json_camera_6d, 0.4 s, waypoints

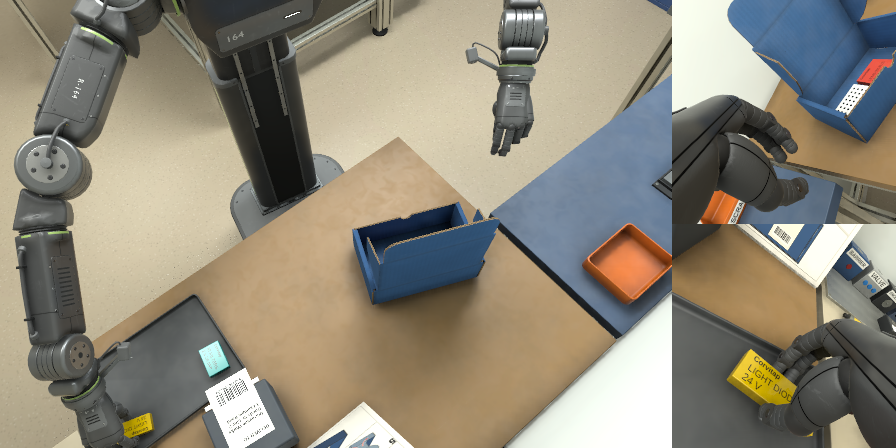R -366 363 879, 6 47 88, 35 82 -46, 25, tips 13 21 104, 20 58 105, 5 59 105, -8 33 54, -18 33 49. L 307 -153 946, 5 62 79, 10 -79 61, 22, tips 13 -22 104, 20 -57 105, 6 -57 106, -8 -34 55, -18 -33 50. Base. Camera 938, -6 -47 -88
{"right": {"position": [-0.366, 0.363, 0.879], "rotation": [0.936, -0.333, 0.111, 0.346, 0.818, -0.460], "gripper": 0.025, "thumb": [0.013, 0.021, 0.104], "index": [0.020, 0.058, 0.105], "middle": [0.005, 0.059, 0.105], "ring": [-0.008, 0.033, 0.054], "little": [-0.018, 0.033, 0.049]}, "left": {"position": [0.307, -0.153, 0.946], "rotation": [-0.993, -0.055, 0.100, 0.105, -0.786, 0.609], "gripper": 0.022, "thumb": [0.013, -0.022, 0.104], "index": [0.020, -0.057, 0.105], "middle": [0.006, -0.057, 0.106], "ring": [-0.008, -0.034, 0.055], "little": [-0.018, -0.033, 0.050]}, "base": [0.000, 0.000, 0.000]}

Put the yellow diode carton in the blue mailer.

{"right": {"position": [-0.368, 0.345, 0.845], "rotation": [0.936, -0.337, 0.106, 0.345, 0.808, -0.477], "gripper": 0.010, "thumb": [0.015, 0.041, 0.098], "index": [0.018, 0.047, 0.102], "middle": [0.004, 0.047, 0.102], "ring": [-0.008, 0.033, 0.051], "little": [-0.017, 0.033, 0.047]}, "left": {"position": [0.306, -0.153, 0.946], "rotation": [-0.994, -0.055, 0.099, 0.105, -0.786, 0.610], "gripper": 0.022, "thumb": [0.013, -0.022, 0.105], "index": [0.020, -0.057, 0.105], "middle": [0.006, -0.057, 0.106], "ring": [-0.008, -0.034, 0.055], "little": [-0.018, -0.033, 0.050]}, "base": [0.000, 0.000, 0.000]}
